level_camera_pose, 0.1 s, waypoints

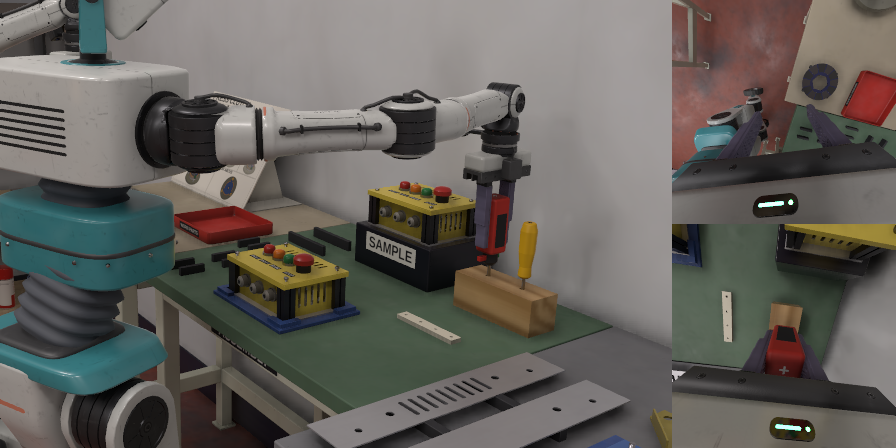R 307 454 1531, 0 100 1, 81 -1 59, 42. L -510 319 1756, 0 100 0, 50 0 87, 84. Base. Camera 598, 1 27 96, 100 -3 0
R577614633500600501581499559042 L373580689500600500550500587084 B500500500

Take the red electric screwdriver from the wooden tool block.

R577613633501600501581499559032 L373580689499600500550500587084
